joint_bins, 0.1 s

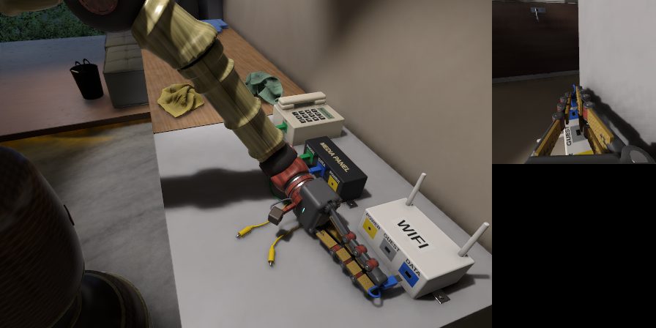R joints 30 47 41 59 -101 71 59, 545 -595 748, -18 -97 -18, 7 17 -98, 10. Torso joints 73. Camera 228 -643 1175, 51 58 -63, 76 -65 1

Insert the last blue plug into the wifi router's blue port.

128 131 126 126 129 129 123 12 128
